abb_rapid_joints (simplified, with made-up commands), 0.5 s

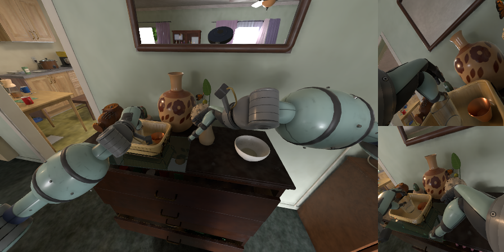R joints 89 52 -73 137 54 -72 120, 484 -65 223, 19 67 -72, 96 -27 0, 87, tips 15 -4 124, 21 98 126, 4 98 126, -13 98 121. L joints 49 36 -49 123 -6 -77 59, 626 145 177, 71 1 -70, -70 -1 -71, 29, tips 14 -25 125, 24 -69 125, 6 -69 125, -10 -40 66. Torso joints 452. Camera 138 -9 458, 83 -9 -54, -11 -99 0
T_ROB_R: MoveAbsJ [89.1,52.1,-72.9,136.9,53.7,-72.4,120.0], v10, fine, tool0;
T_ROB_R: g_MoveTo 87.3;
T_ROB_R: Set_thumb [15.3,-4.4,124.4];
T_ROB_R: Set_index [20.6,97.9,125.8];
T_ROB_R: Set_middle [3.7,97.8,125.6];
T_ROB_R: Set_ring [-12.7,98.5,121.4];
T_ROB_L: MoveAbsJ [49.4,36.3,-48.6,123.5,-5.7,-76.5,59.2], v10, fine, tool0;
T_ROB_L: g_MoveTo 29.0;
T_ROB_L: Set_thumb [14.5,-24.9,124.7];
T_ROB_L: Set_index [23.5,-68.6,125.2];
T_ROB_L: Set_middle [6.1,-69.2,125.3];
T_ROB_L: Set_ring [-9.8,-39.8,65.8];
Set_torso [451.7];

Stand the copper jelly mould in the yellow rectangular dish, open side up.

T_ROB_R: MoveAbsJ [89.1,52.1,-73.0,137.0,53.5,-72.4,120.0], v10, fine, tool0;
T_ROB_R: Set_thumb [15.2,-4.5,124.4];
T_ROB_R: Set_middle [3.7,97.6,125.6];
T_ROB_R: Set_ring [-12.7,98.6,121.4];
T_ROB_L: MoveAbsJ [51.7,40.5,-45.0,123.9,-1.0,-73.9,57.9], v100, fine, tool0;
T_ROB_L: g_MoveTo 45.0;
T_ROB_L: Set_thumb [15.5,-16.9,124.7];
T_ROB_L: Set_index [23.5,-76.7,125.2];
T_ROB_L: Set_middle [6.1,-77.2,125.3];
T_ROB_L: Set_ring [-9.8,-39.9,65.3];
Set_torso [452.6];
